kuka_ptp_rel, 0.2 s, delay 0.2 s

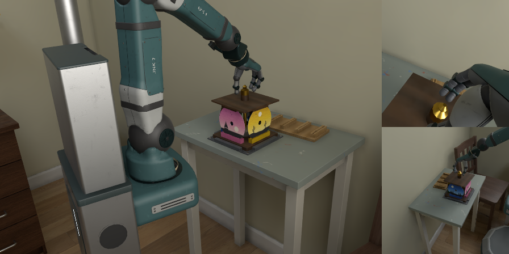R joints -21 -6 128 17 26, 474 190 186, 0 28 -96, 100 2 0, 49, tips 15 15 124, 24 79 125, 7 79 125. Torso joints 475. Base. Camera -214 -798 565, 40 83 -39, 89 -46 -6

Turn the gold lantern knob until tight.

PTP_REL {A1 -0.01, A2 -1.96, A3 -4.05, A4 6.03, A5 0.00}
GRIP(72.7)
